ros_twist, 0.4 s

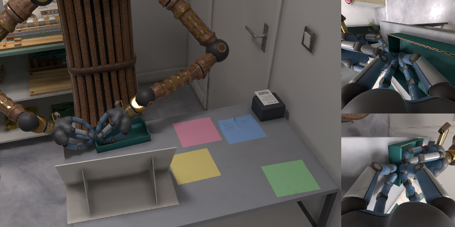R 479 -144 40, -3 84 -54, 69 41 60, 18, tips 0 -19 179, 18 -1 178, -1 18 179, -18 0 178. L 476 -108 24, 3 -79 -61, -72 41 -56, 0, tips 0 11 180, 8 1 179, -2 -8 179, -10 2 179. Base. Camera 1927 -187 1296, -75 21 -62, 28 96 -1

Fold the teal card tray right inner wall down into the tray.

right_twist: {linear: {x: 0.003, y: -0.002, z: 0.028}, angular: {x: 0.00, y: 0.00, z: 0.00}}
right_gripper: {position: 0.015}
right_thumb: {thumb_x: 0.000, thumb_y: 0.000, thumb_z: 0.000}
right_index: {index_x: 0.004, index_y: 0.001, index_z: 0.001}
right_middle: {middle_x: 0.001, middle_y: 0.003, middle_z: 0.000}
right_ring: {ring_x: -0.005, ring_y: -0.001, ring_z: 0.002}
left_twist: {linear: {x: 0.002, y: -0.005, z: 0.003}, angular: {x: 0.01, y: 0.00, z: 0.01}}
left_gripper: {position: 0.000}
left_thumb: {thumb_x: 0.000, thumb_y: 0.000, thumb_z: 0.000}
left_index: {index_x: 0.000, index_y: 0.000, index_z: 0.000}
left_middle: {middle_x: 0.000, middle_y: 0.000, middle_z: 0.000}
left_ring: {ring_x: 0.000, ring_y: 0.000, ring_z: 0.000}
cmd_vel: {linear: {x: 0.000, y: 0.000}, angular: {z: 0.000}}
